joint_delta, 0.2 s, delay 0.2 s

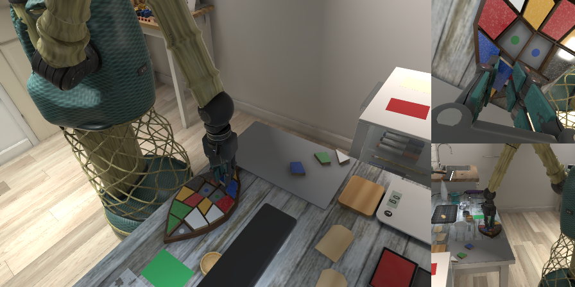R joints 144 1 -9 120 12 -24 75, 629 -301 61, 0 0 -100, -100 7 0, 22. Torso joints 531. Camera 868 -811 668, -34 68 -65, 93 36 -10

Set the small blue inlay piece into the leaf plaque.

R496494496503511506515494
